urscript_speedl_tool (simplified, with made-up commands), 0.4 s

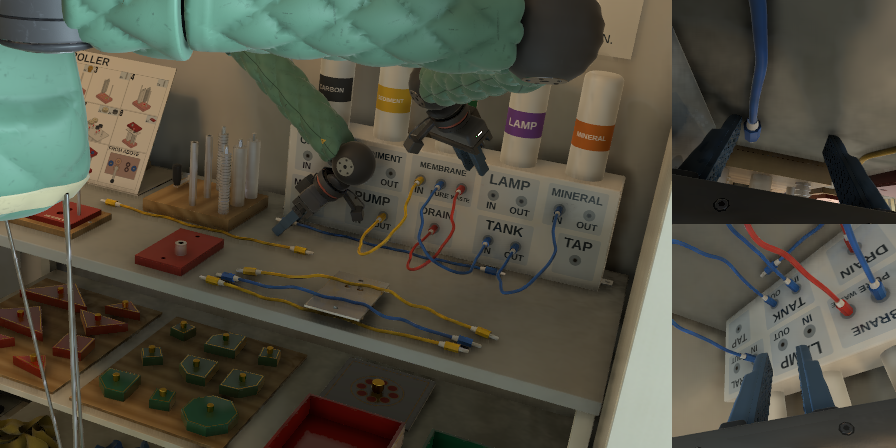R 300 459 1510, 51 77 39, -61 0 79, 23. L -39 679 1696, -60 77 24, -37 0 -93, 75. Base. Camera 1535, 3 37 93, 100 -9 0

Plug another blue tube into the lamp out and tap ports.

right: speedl(in_tool([0.000, 0.000, 0.000, 0.00, 0.00, 0.00]), a=5)
right: rq_move(201)
left: speedl(in_tool([0.000, 0.001, 0.000, 0.00, 0.01, -0.01]), a=5)
left: rq_move(215)
set_base([0.000, 0.000, 0.000])
